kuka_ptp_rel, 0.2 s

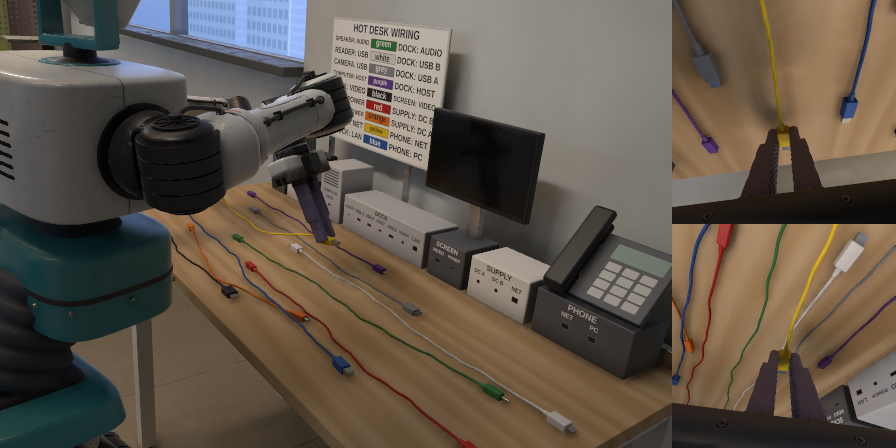R joints 98 -8 -111 57 -88 102 -33, 523 -64 845, 4 -50 -87, 100 7 0, 15. L joints 82 31 -88 55 56 -89 100, 638 405 801, 14 48 -87, -96 27 0, 15. Torso joints 276. Base. Camera -366 -799 1284, 74 59 -34, 64 -77 6

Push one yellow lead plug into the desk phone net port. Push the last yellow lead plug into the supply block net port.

R: PTP_REL {A1 3.14, A2 3.54, A3 0.53, A4 6.62, A5 -1.85, A6 -1.94, A7 -7.16}
R: GRIP(0.0)
L: PTP_REL {A1 2.43, A2 2.45, A3 1.23, A4 8.23, A5 0.30, A6 -4.13, A7 0.05}
L: GRIP(0.0)
